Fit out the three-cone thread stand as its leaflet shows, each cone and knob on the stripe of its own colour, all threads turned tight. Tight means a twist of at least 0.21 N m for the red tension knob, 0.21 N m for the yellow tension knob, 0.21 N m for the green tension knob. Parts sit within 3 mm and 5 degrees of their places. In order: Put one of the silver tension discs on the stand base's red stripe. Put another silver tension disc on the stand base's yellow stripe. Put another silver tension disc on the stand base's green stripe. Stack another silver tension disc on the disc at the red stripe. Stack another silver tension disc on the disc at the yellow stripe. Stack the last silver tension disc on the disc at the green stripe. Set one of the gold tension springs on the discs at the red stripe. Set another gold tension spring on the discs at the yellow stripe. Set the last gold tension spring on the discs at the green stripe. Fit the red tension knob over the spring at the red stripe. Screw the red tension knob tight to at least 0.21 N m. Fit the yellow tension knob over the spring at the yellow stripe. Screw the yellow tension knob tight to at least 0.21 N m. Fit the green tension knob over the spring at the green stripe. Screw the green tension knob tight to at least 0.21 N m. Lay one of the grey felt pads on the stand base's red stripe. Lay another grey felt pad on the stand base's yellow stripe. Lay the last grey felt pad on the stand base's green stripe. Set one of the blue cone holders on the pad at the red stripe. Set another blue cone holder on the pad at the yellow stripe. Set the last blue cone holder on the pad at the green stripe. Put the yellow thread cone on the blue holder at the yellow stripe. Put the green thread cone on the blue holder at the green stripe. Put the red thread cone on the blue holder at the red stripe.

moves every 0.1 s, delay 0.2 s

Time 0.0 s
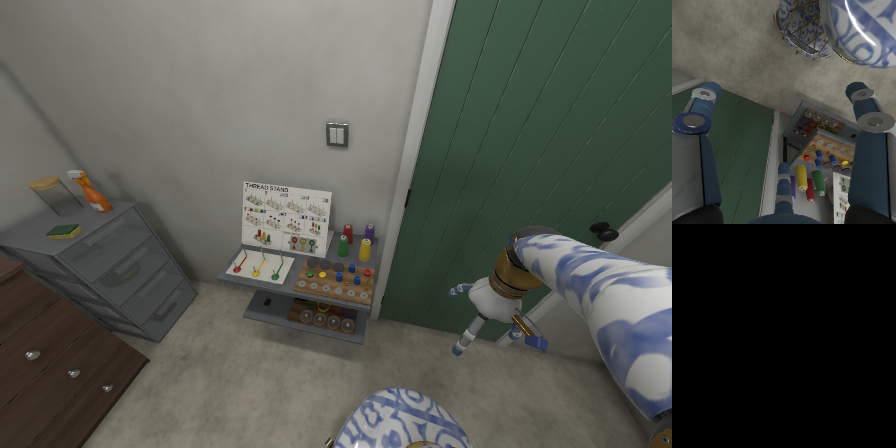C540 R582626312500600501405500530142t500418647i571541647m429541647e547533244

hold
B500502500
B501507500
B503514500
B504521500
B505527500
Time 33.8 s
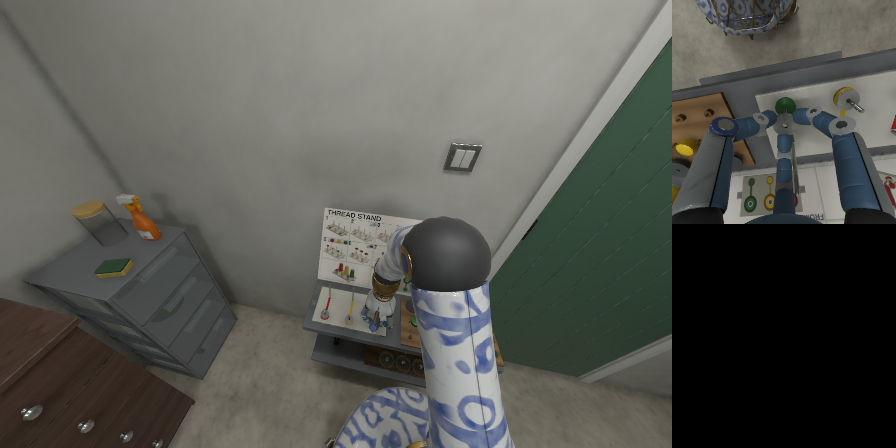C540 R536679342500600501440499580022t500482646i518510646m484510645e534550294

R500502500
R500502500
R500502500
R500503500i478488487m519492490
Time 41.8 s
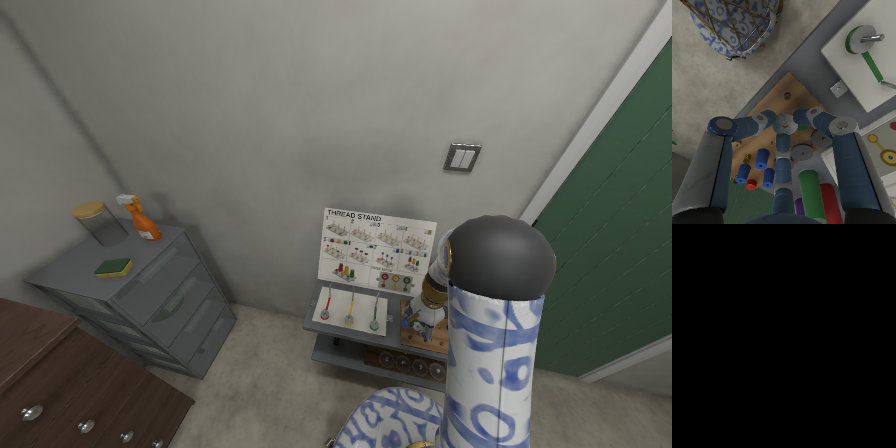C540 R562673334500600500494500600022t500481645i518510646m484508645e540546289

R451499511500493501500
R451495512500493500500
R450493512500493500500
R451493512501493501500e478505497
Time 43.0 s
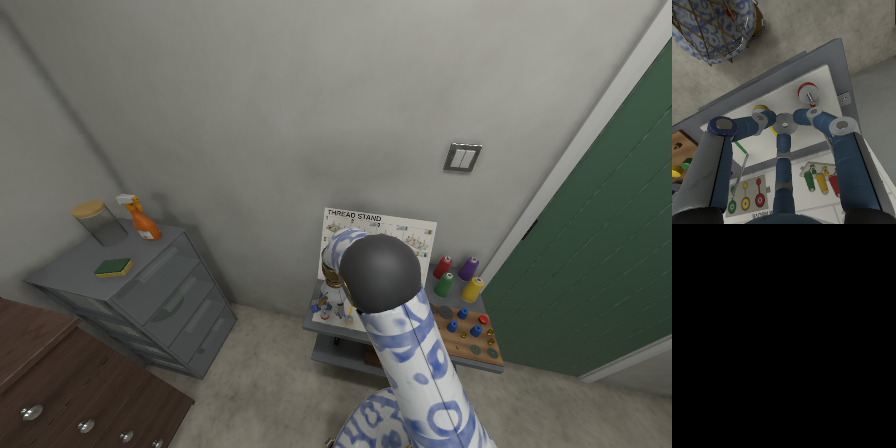C540 R498674350501600500463501593022t500481645i518510646m484509645e512557293

R496505501
R500502500
Ri478488487m519493490
hold
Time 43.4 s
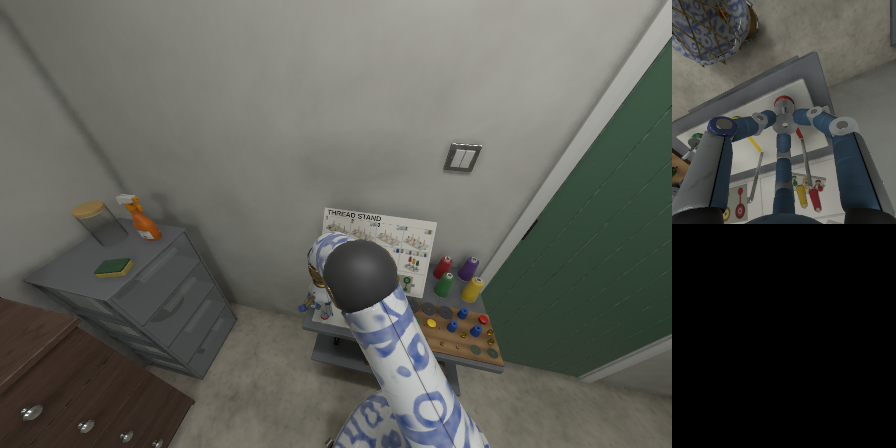C540 R492677352500600500462500592022t500481645i518510646m484509645e510560295

hold
hold
R500501500
R501502499
R501503499
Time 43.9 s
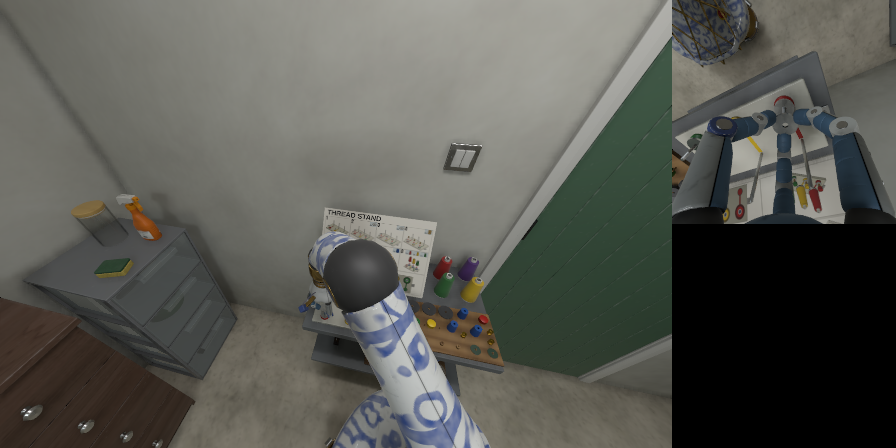C540 R492677352500600500462500592022t500481645i518510646m485509645e510560295

R501503499
R500502500
R500501500
R500501500
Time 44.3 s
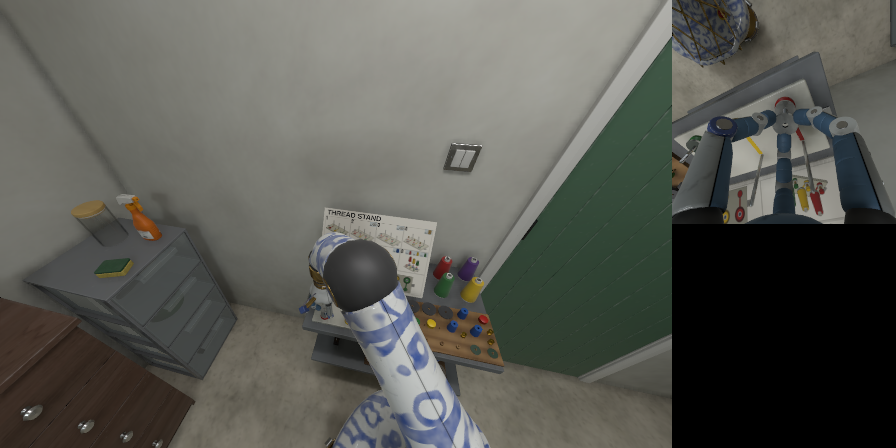C540 R492679351500600500462500592022t500481645i518510646m485509645e510560295

R500502500
R500502500
R500502500
R500503500
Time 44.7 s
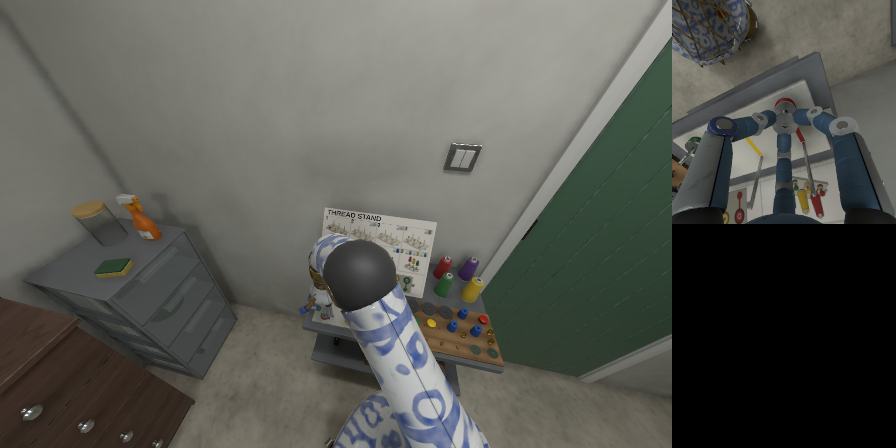C540 R492680351500600500462500592022t500481645i518510646m485509645e510561296

R500504500
R501504500
R501504500
R500505500
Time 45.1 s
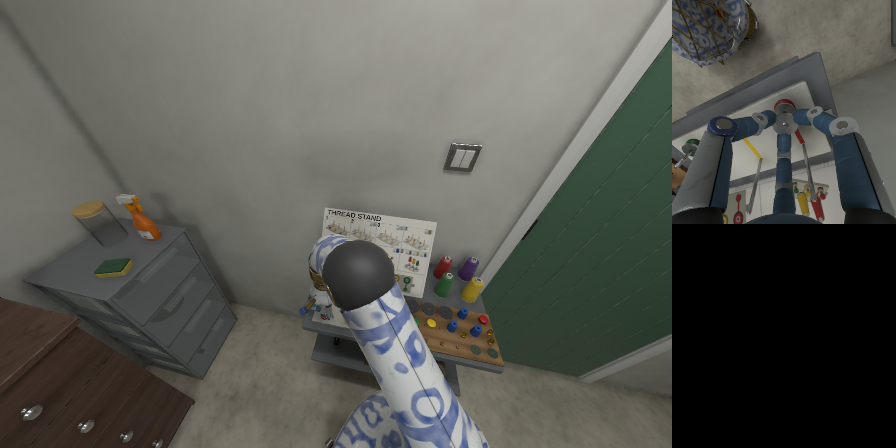C540 R492681351500600500462500592022t500481645i518510646m485509645e510561296

R500505500
R500504500
R500504500
R500505500
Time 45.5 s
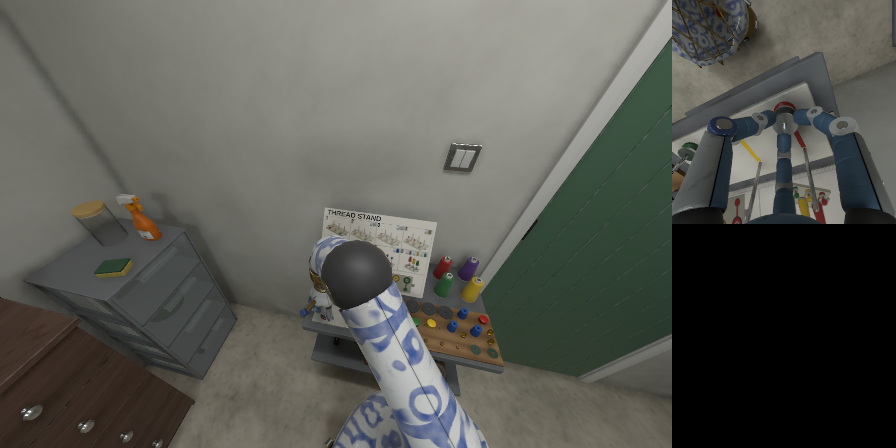C540 R492683351500600500462500592022t500481645i518510646m485509645e509563297

R500505500
R501505499
R501505499
R500503500t501514494m518493491
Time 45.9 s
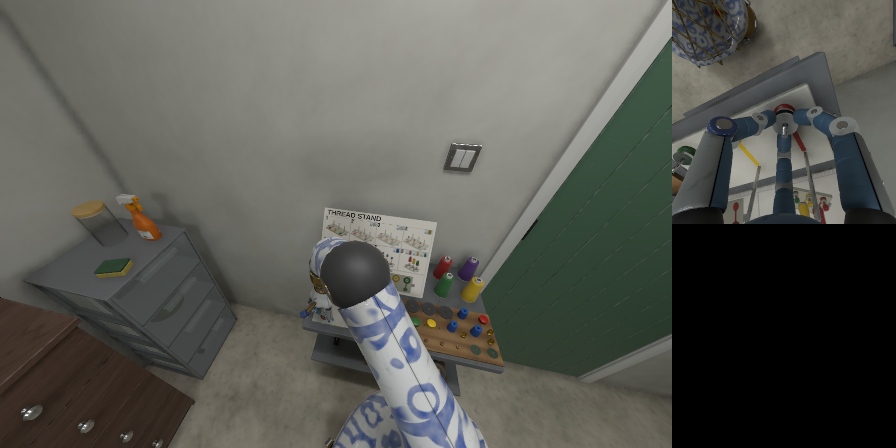C540 R492685351500600500462500592022t500481645i518510646m485509645e509564298

hold
hold
hold
R500501500500499500500t501507497i488494495m509496496
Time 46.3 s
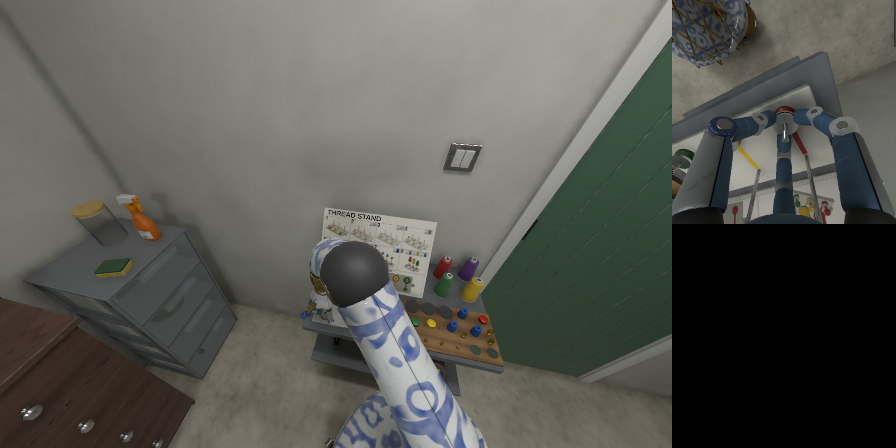C540 R492686351500600500462500592022t500482645i518510646m484509645e509564299

Rt500499500i500499500m501500500
R500500500500499500500i501500500m499500500
R500498500500499500500t500498500i501500500m499501500
R500491500t500498500i501501500m499501500
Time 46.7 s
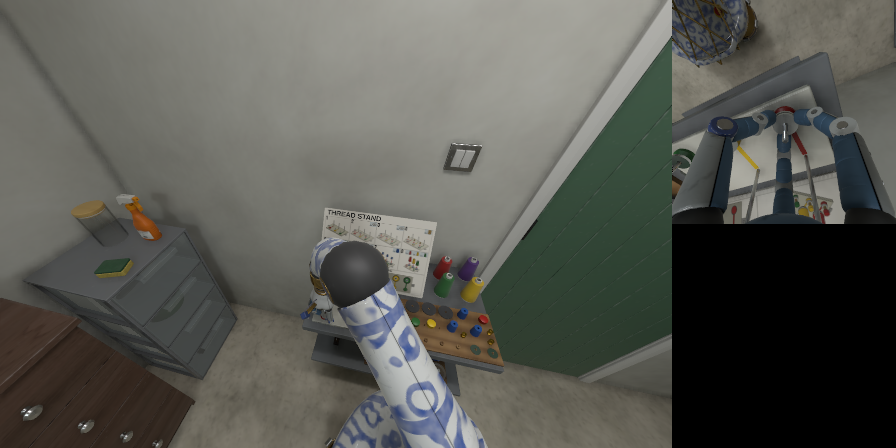C540 R492686351500600500461500592024t500480646i519511646m483510646e509564299

R501482499t500498500i502501500m498501500
R506472497500501500500t500497499i503502499m497502499
R514465496500502500500t500497500m497502500e510478482
R527470493500504500500t500497500i502501500m496502500
